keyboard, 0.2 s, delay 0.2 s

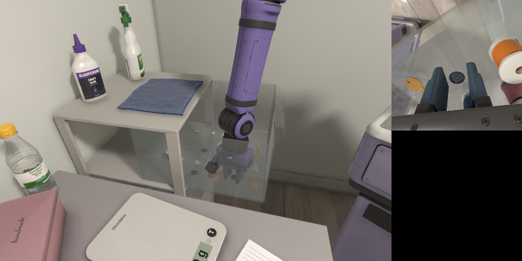R 91 511 509, 0 100 -4, -82 2 57, 29. Camera 525, -3 56 83, 100 5 0

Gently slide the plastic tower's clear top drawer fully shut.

> r20 w1
